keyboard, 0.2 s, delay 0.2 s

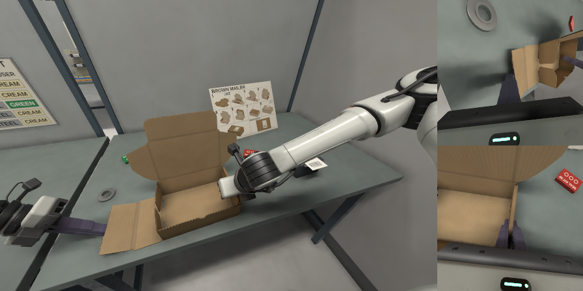R 45 440 319, -14 88 44, 95 0 31, 9. L -344 459 202, 61 76 20, 72 -65 25, 0. Base. Camera 1277, 0 59 81, 100 0 0

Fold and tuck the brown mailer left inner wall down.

R> x1 L> d23 r29 w8 i1 l2 z30
